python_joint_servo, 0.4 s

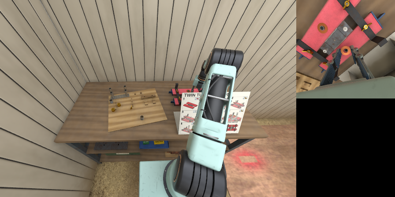R joints 24 58 -3 69 3 54 4, 592 -271 74, -1 0 -100, -52 -85 1, 35. Torso joints 444. Base. Head -2 48. Camera -2 132 728, 66 -2 -75, -3 -100 0
arm.servo_j([0.414, 1.007, -0.059, 1.197, 0.054, 0.945, 0.068])
arm.gripper.move(0.035)
torso.move(0.444)
base.move(0.000, 0.000, 0.000)
head.move(-0.033, 0.845)

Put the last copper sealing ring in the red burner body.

arm.servo_j([0.419, 1.025, -0.052, 1.241, 0.060, 0.884, 0.061])
arm.gripper.move(0.030)
